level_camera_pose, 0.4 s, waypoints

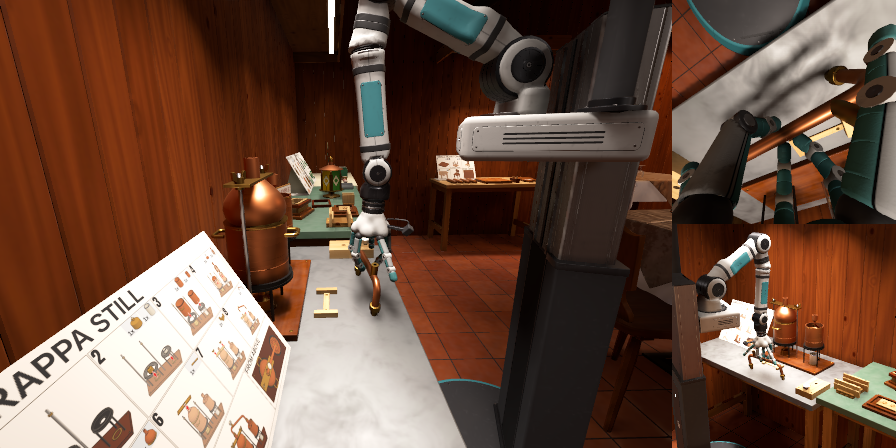R 81 327 774, -8 100 0, -99 -8 -12, 23, tips 0 -19 146, 113 -37 129, 12 16 147, -11 16 147, -113 -37 129. Base. Camera 425, 0 26 96, 100 2 0
R520582443492600500401492488023t500500500i500500500m500500500r500500500l500500500 B500500500

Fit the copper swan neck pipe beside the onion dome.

R520582443492600501401492488003t500505500m497496500r503495500
